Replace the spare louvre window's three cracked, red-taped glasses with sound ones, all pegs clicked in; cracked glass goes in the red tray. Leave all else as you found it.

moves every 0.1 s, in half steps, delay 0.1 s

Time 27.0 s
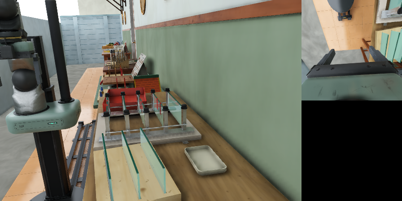C518 R392540427500600500599500517110e350459505

hold
B500500502
B501500507
B501500515
B502500523
B503500530
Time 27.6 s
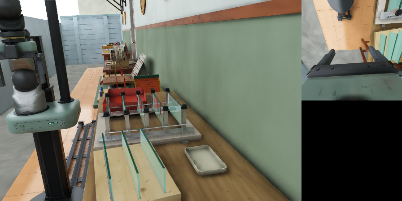C518 R396540429500600500598500521110e351459504

B504500537
B504500543
B505499549
B506499555
B506499561
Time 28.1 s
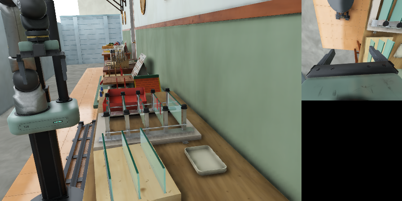C518 R413540438500600500593500538110e356459504

B506498565
B507498569
B508498573
B509497576
B508496579
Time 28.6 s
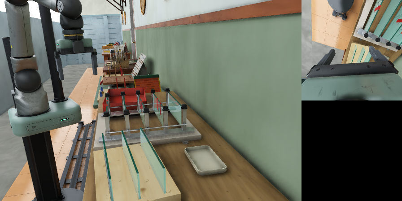C518 R438540459500600500577500564110e363459504

B508495581
B508495581
B508495581
B507494581
B507493581
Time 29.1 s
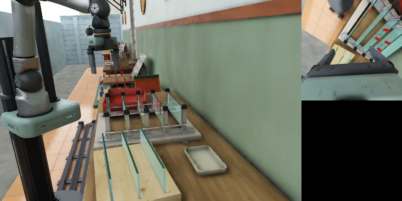C518 R455540487500600500553500585110e369459507

B507493579
B506493576
B505494573
B504494570
B503494565
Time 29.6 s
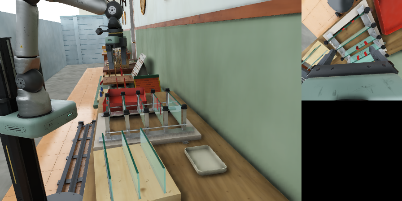C518 R460540515500600500527500596110e372459510

B503494560
B502495556
B502496550
B502496543
B501496536
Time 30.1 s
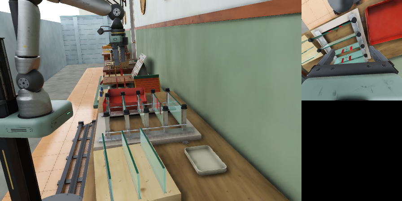C518 R458540535500600500508500600110e373459513

B500497530
B500498523
B501499516
B500499508
hold
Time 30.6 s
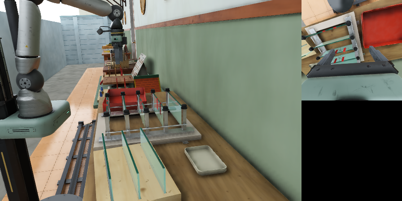C518 R456540541500600500501500600110e373459514

hold
hold
hold
hold
hold
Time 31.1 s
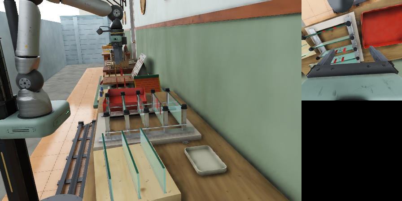C518 R457540541500600500501500600110e373459514

R497506501500490500460
R494512498500480500460
R492516497500472500460
R491518499500466500473
R491520499500464500500
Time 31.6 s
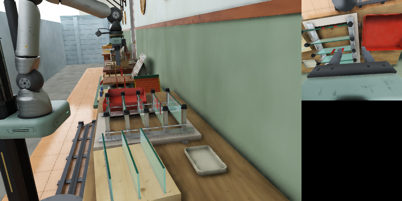C518 R455543541500600500481500598044e372459514

R491520499500464500500
R491520499500464500500
R491520499500464500500
R491520499500464500500
R489520498500464500500
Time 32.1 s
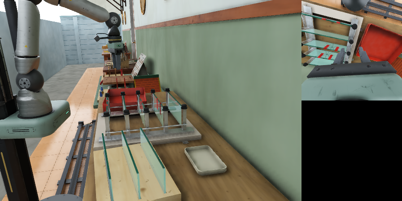C518 R452549540500600500448500586044e372459514

R489520498500464500500
R489520498500464500500
R491520499500464500500
R491522499500464500500
R491522499500464500500
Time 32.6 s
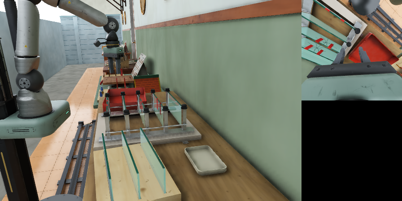C518 R450555540500600500422500562044e372459513

R491520499500464500500
R491520499500464500500
R489520498500464500500
R489520498500464500500
R491520499500464500500
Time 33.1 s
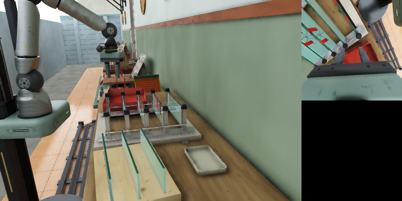C518 R447561540500600500404500528044e372459513

R491522499500464500500
R489522498500464500500
R489520498500464500500
R489520498500464500500
R483526497500468500500
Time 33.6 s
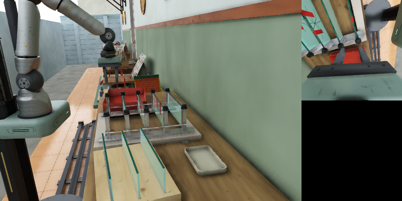C518 R444566539500600500400500497044e372459513

R479534496500472500500
R472548496500484500500
R470558495
R479550496
R491536499500500500500
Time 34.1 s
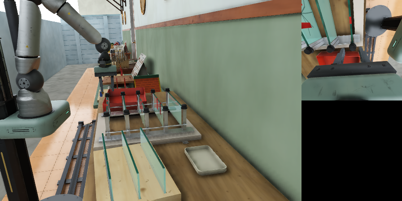C518 R437580538500600500401500483044e375460513

R497518501
R500506500
hold
R500500500500500500460
R500500500500500500460
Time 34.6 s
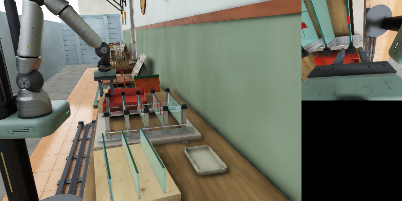C518 R437582538500600500401500483021e377460514

R500500500500500500476
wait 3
R500486500
R501470498
R506442490
R519428474
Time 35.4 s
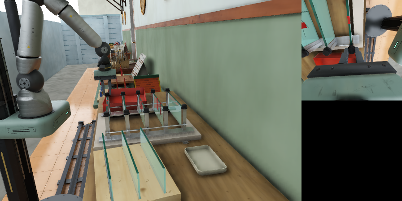C518 R438578538499600500401499483021e373459513

R538458448
R557486425
R564498413
R566500414
R566500414
